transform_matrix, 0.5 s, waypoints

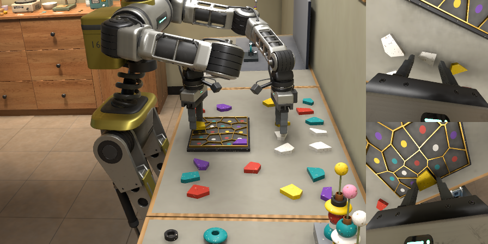R 205 -26 50, 1 0 -100, -19 -98 -1, 47. L 474 -16 44, 0 0 -100, -23 97 0, 62. Base. Camera 504 -1384 661, -22 89 -40, 97 22 -7
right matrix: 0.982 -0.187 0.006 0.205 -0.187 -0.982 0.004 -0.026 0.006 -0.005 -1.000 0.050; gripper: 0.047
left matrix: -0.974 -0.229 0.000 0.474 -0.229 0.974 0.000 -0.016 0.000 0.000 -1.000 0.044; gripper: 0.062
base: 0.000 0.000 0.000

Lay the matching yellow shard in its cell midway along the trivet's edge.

right matrix: 0.983 -0.186 0.006 0.206 -0.186 -0.983 0.004 -0.028 0.005 -0.005 -1.000 0.045; gripper: 0.038
left matrix: -0.974 -0.229 0.000 0.476 -0.229 0.974 0.000 -0.016 0.000 0.000 -1.000 0.031
